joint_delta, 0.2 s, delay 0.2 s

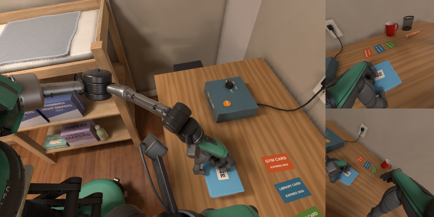R joints 96 40 -57 105 58 -98 52, 581 -132 253, 0 0 -100, 100 0 0, 96, tips 15 -12 123, 21 106 124, 4 106 125, -13 107 122, -28 104 102. L joints 73 29 -60 88 52 -64 57, 635 17 55, -10 -41 -91, -99 4 9, 26, tips 16 -18 106, 16 -75 108, 6 -43 74, -10 -40 65, -21 -39 59. Torso joints 153. Camera 510 -149 625, 2 61 -79, 99 -15 -9

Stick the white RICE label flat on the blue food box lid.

R500499500498500501499500 L496499498497498504499501t500500500i500499500m500500500r500500502l500500501
